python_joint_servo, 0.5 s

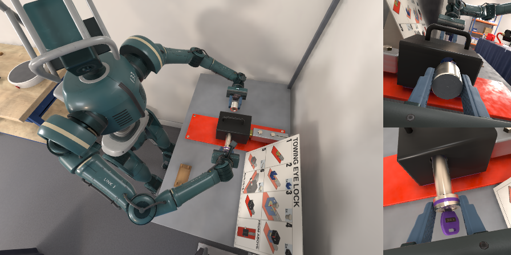R joints 67 16 -83 69 -71 54 -62, 497 82 91, -12 71 -69, 99 17 0, 37. L joints 36 54 -57 45 -15 94 -120, 452 348 91, 17 -99 -1, -99 -17 0, 39. Torso joints 485. Base. Camera 547 -286 893, -27 45 -85, 91 41 -7
right.servo_j([1.170, 0.272, -1.457, 1.203, -1.232, 0.941, -1.089])
right.gripper.move(0.037)
left.servo_j([0.621, 0.941, -0.992, 0.792, -0.256, 1.642, -2.099])
left.gripper.move(0.039)
torso.move(0.485)
base.move(0.000, 0.000, 0.000)

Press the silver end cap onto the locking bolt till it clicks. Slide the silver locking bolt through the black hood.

right.servo_j([1.174, 0.217, -1.468, 1.186, -1.251, 0.913, -1.047])
right.gripper.move(0.000)
left.servo_j([0.620, 0.942, -0.992, 0.795, -0.255, 1.640, -2.099])
left.gripper.move(0.000)
